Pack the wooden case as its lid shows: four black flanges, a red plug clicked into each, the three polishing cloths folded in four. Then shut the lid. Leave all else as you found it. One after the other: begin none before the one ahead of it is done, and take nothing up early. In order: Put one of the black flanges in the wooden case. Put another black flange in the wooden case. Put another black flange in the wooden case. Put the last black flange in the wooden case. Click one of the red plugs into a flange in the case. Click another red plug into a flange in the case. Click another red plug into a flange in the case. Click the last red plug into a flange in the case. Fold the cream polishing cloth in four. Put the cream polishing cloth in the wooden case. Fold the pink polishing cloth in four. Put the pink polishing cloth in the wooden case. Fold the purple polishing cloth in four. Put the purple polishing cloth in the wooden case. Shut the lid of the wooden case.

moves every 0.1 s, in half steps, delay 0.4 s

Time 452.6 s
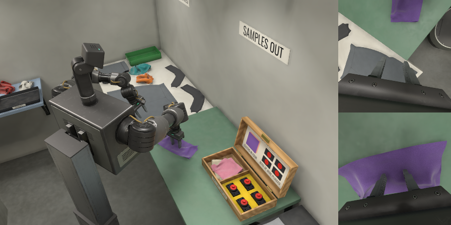C538 R480844602500600500424500565038e488739553 L430807643528595513428530438046e352726645

R500504498
hold
hold
R500504500500500500492
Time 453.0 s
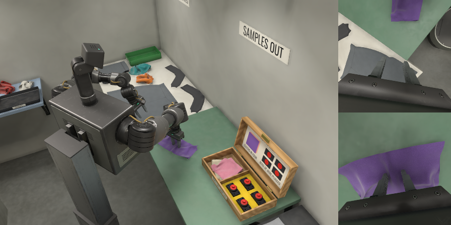C538 R480844602501600501424500565040e488739552 L430807643528595512428530438046e352726645

hold
hold
hold
R500504498500500500494
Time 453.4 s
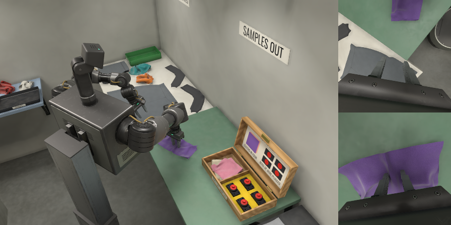C538 R480844602501600501424500565026e488739552 L430807643528595512428530438046e352726645

hold
R500504498498502502493
hold
R500504500500500500495
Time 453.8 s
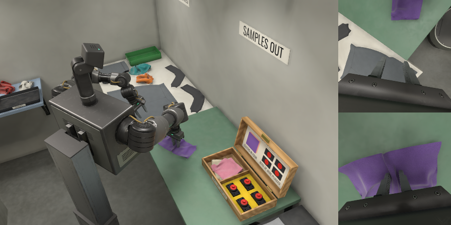C538 R480844602501600501424500565019e488739552 L430807643528595513428530438046e352726645

hold
R500504500500500500495
R500504500500500500495
hold
